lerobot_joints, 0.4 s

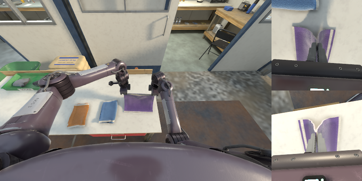R joints 15 -5 -4 89 -24 -102 -59, 531 -139 976, 7 0 -100, -100 5 -7, 5. L joints 73 20 -89 71 -77 -16 47, 542 84 975, 7 0 -100, 100 -4 7, 4. Torso joints 894. Base. Head 0 54. Camera 130 0 1594, 58 0 -82, 0 -100 0
{"right_j1.pos": 15.3, "right_j2.pos": -5.4, "right_j3.pos": -4.0, "right_j4.pos": 89.5, "right_j5.pos": -23.7, "right_j6.pos": -101.7, "right_j7.pos": -59.1, "right_grip.pos": 4, "left_j1.pos": 73.2, "left_j2.pos": 19.8, "left_j3.pos": -89.1, "left_j4.pos": 71.1, "left_j5.pos": -77.3, "left_j6.pos": -16.4, "left_j7.pos": 47.2, "left_grip.pos": 4, "t1.pos": 893.7, "forward.pos": 0.0, "left.pos": 0.0, "turn_left.pos": 0.0, "pan.pos": -0.1, "tilt.pos": 54.3}

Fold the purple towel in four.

{"right_j1.pos": 19.5, "right_j2.pos": -7.3, "right_j3.pos": -3.0, "right_j4.pos": 93.9, "right_j5.pos": -23.6, "right_j6.pos": -107.6, "right_j7.pos": -60.4, "right_grip.pos": 5, "left_j1.pos": 86.1, "left_j2.pos": 20.6, "left_j3.pos": -98.1, "left_j4.pos": 76.9, "left_j5.pos": -75.8, "left_j6.pos": -7.4, "left_j7.pos": 54.1, "left_grip.pos": 0, "t1.pos": 893.5, "forward.pos": 0.1, "left.pos": 0.0, "turn_left.pos": 0.0, "pan.pos": 0.0, "tilt.pos": 54.3}
